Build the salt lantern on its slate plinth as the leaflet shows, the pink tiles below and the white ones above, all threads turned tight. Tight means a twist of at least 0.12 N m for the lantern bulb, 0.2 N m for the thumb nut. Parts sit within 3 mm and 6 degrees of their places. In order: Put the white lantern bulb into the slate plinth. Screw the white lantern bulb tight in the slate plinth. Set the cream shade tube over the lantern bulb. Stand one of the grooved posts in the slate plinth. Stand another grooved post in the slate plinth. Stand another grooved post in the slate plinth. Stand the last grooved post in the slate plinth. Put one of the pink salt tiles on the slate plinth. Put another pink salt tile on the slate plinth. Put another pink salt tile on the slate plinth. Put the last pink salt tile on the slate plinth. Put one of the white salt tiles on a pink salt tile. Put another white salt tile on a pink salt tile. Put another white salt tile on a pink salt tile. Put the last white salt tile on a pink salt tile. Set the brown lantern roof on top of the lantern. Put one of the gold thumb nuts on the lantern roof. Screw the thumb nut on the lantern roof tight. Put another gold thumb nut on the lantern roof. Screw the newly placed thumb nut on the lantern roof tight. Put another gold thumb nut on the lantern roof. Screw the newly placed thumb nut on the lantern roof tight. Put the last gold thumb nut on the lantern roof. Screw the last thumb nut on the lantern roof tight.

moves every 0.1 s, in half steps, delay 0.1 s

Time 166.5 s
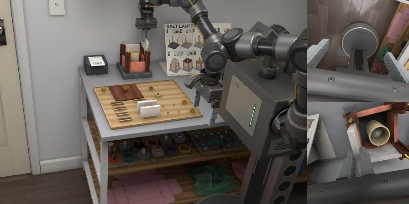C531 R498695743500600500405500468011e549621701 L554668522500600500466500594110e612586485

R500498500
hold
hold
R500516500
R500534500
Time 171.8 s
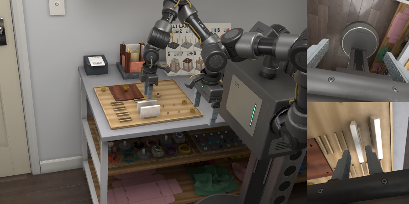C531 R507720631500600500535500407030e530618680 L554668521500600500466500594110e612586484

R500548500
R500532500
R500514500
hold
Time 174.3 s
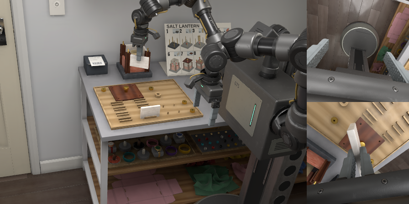C531 R492690673501600499472499404011e552611693 L554668521500600500466500594110e612586484

R457484624503556500500
R457484621503554500500
R457486621503556500500e455508470
R459486622504556501500
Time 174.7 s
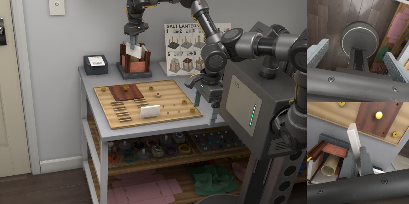C531 R483686699500600498436499423011e548611691 L554668522500600500466500594110e612586484

R457484624504554501500
R459486622503554500500
R462490607503548500500
R468494584504536501500
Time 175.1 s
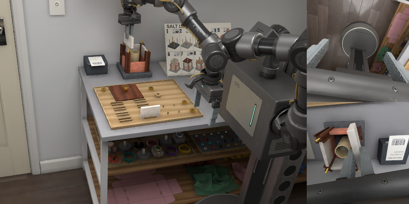C531 R475683724500600498411500454011e531620682 L554668522500600500466500594110e612586484

R481506554504522501500
R492516529502512501500
R499512512
hold
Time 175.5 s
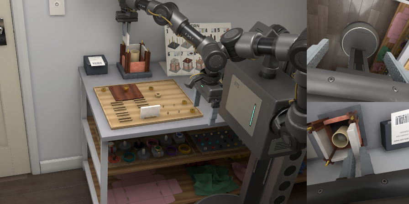C531 R472685734500600500405500467011e521634683 L554668522500600500466500594110e612586484

R500500500
hold
R500502500
R500514500506500502500
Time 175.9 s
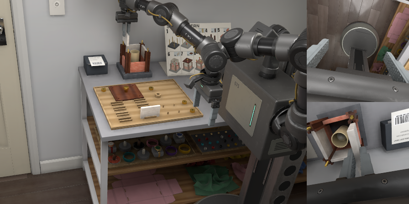C531 R472686734500600500405500467011e521634683 L554668522500600500466500594110e612586485

R501526498510500503500
R502528497509500502500
R502524497506500502500
R502518497
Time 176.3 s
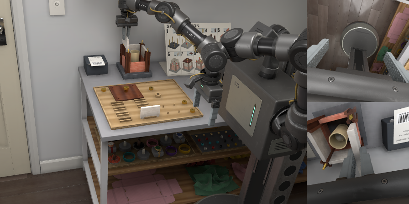C531 R472691734498600506405500468011e523632684 L554668521500600500466500594110e612586485

R501512498e511490509
R500508497
R501508496
R502510501494500498500
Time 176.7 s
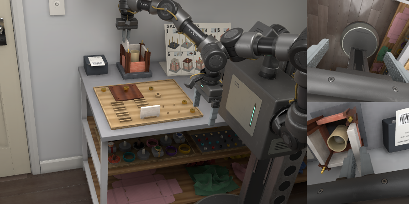C531 R472694733498600506405500467011e525631686 L554668522500600500466500594110e611586484

R499508504488500496500
R498504503490500497500
hold
hold
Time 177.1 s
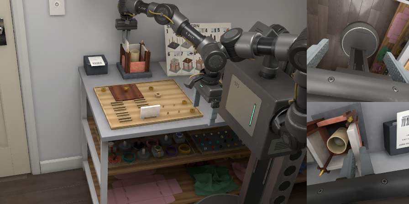C531 R472696734500600500405500467011e522635686 L554668522500600500466500594110e612586484

R501496498500500500500
hold
hold
R500516500e498512503
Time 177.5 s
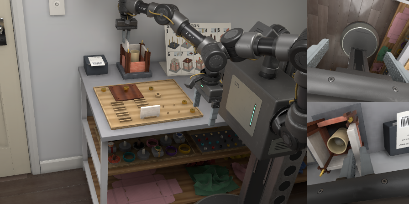C531 R472696734500600500405500467011e522635686 L554668522500600500466500594110e612586484

R500534500
R500550500
R500556500
R500546500
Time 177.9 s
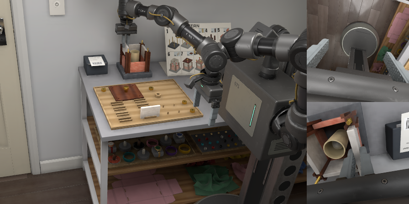C531 R472704734500600500405500467011e522638688 L554668522500600500466500594110e612587485

R500528500
R501512498
R501504498500500500510
R501502498500500500509
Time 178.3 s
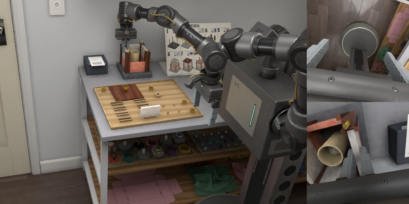C531 R472709734500600500405500467011e524640691 L554668522500600500466500594110e612586485

R500502500
hold
hold
hold
hold
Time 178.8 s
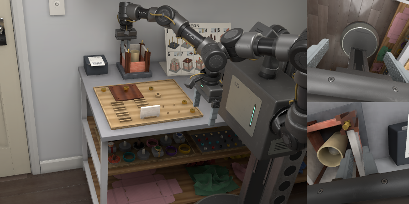C531 R472710734500600500405500468020e524640691 L554668522500600500466500594110e612587485

hold
R500476500
R501450498
R505428484498494499500
R512424469498488499500
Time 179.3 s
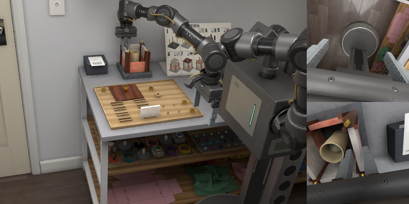C531 R472705734500600500405500467020e523638689 L554668522500600500466500594110e612586485

R522442442496478499500
R532472416494466498510
R541498395494458495500
R545514383495454494500e572448531
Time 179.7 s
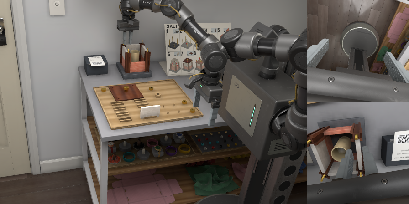C531 R476693722501600498412499453020e530625687 L554668521500600500466500594110e612586485

R546522379494452495500
R546522379492450494500
R546524379493450492500
R546524379493452492500
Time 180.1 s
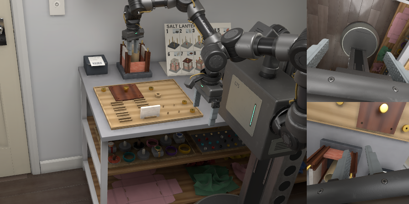C531 R485697697506600495434500425030e544617693 L554668522500600500466500594110e611586485

R546522379493452492500
R547522380496452492500
R547524380496450492500
R547524380496450492500
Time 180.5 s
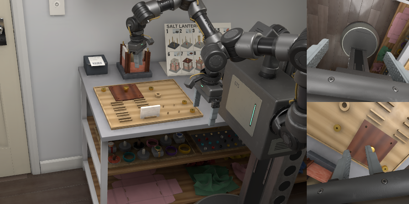C531 R494702672513599496464501407030e545614691 L554668522500600500466500594110e611586485

R545524380497452490500
R545524380497452490500e452504450
R547524380497452490500e441522455
R545524383497452490500e434532451
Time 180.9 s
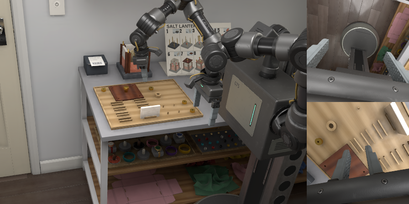C531 R504707647520598501500501400030e537612682 L554668521500600500466500594110e612586485

R540524397499458492500e434532444
R533524414501466493500e446526443
R521530443499478494500e460522457
R512534471498490496500
